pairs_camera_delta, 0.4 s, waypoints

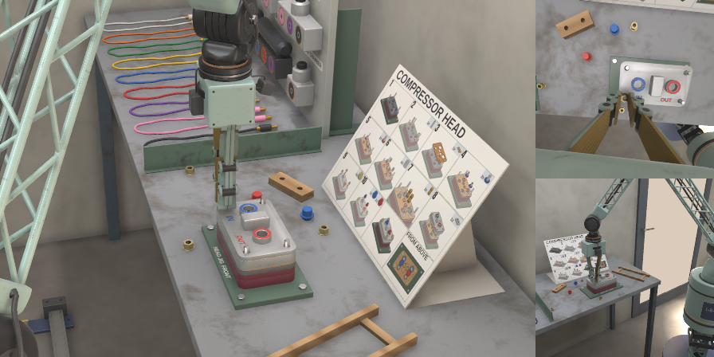R -77 28 1579, -3 87 50, 23 49 -84, 16. Base. Camera 930, 3 -86 -50

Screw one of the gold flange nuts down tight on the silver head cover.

position x=+0 y=+0 z=+0 rotation rx=-1.0 ry=+34.0 rz=+19.8 grip=-2 | base forward=+0 left=+0 turn_left=+0.0
